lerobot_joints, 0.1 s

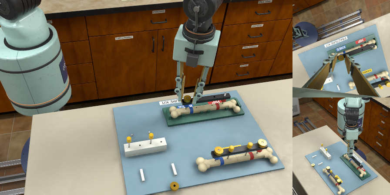R joints 38 35 110 0 35 80, 596 -436 113, 0 0 -100, 89 -46 0, 36. Torso joints 221. Base. Camera 330 -1070 775, 13 69 -71, 98 -18 1
{"j1.pos": 37.7, "j2.pos": 35.0, "j3.pos": 110.1, "j4.pos": 0.3, "j5.pos": 35.0, "j6.pos": 79.7, "grip.pos": 20, "t1.pos": 221.0, "forward.pos": 0.0, "left.pos": 0.0, "turn_left.pos": 0.0}

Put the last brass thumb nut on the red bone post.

{"j1.pos": 37.8, "j2.pos": 34.7, "j3.pos": 110.2, "j4.pos": 0.3, "j5.pos": 35.2, "j6.pos": 79.4, "grip.pos": 20, "t1.pos": 221.0, "forward.pos": 0.2, "left.pos": 0.0, "turn_left.pos": 0.0}
